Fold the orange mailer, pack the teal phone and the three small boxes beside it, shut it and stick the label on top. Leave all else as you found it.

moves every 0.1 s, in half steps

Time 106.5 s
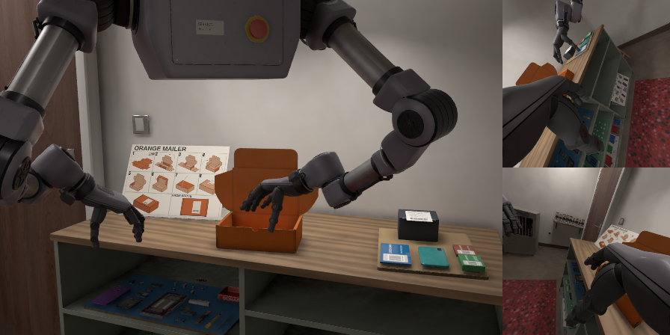C509 R505582554453588499445471578094t515492624i526602626m505601626r484602622l461597606e581514477 L421585519500598519409508459079t514500624i525406626m505406625r485406622l463409608e404526426

R578542527490550488500
R591552526497548475500
R601552525504544466500
R607544529509540463500e508488500
R610534533511540461500e513492507
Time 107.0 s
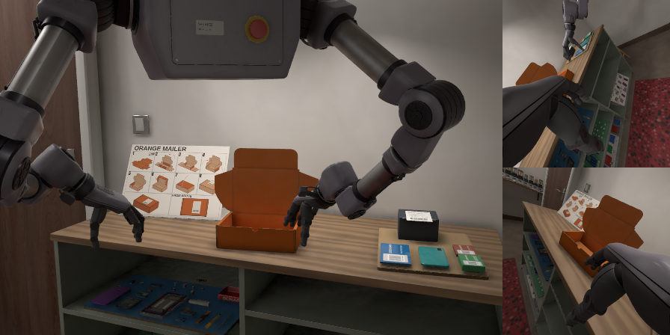C509 R532595562478596514476480595094t515492624i526602626m505601626r484602622l461597606e583510475 L421585518500598518409508459079t514500624i525406626m505406625r485406622l463409608e404526426

R610522543513542466500
R605514545511548476500
R597510545507554487500
R587508537502554498500
R581508534501556504500
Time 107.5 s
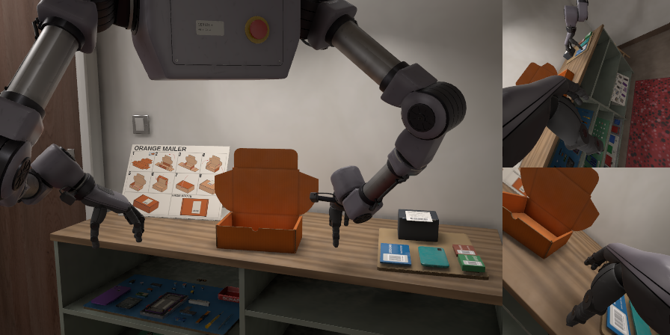C509 R559598573499597523519477596094t515492624i526602626m505601626r484602622l461597606e586511479 L421585519500598519409508459079t514500624i525406626m505406625r485406622l463409608e404526426

R578508531501556506500
R574510528501554506500
R570510526501554506500
R571510524500556508500
R565508523498556508500
